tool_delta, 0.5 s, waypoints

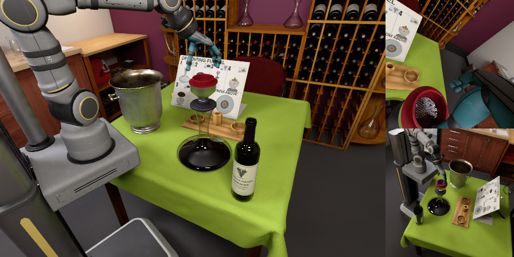R 22 218 692, -2 100 0, 94 2 35, 81, tips 13 -9 103, 18 88 104, 3 88 105. Base. Camera 611, -2 55 83, 100 4 0

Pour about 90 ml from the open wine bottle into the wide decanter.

R499497500500500500499t500500500i500500500m500501500 B412500499
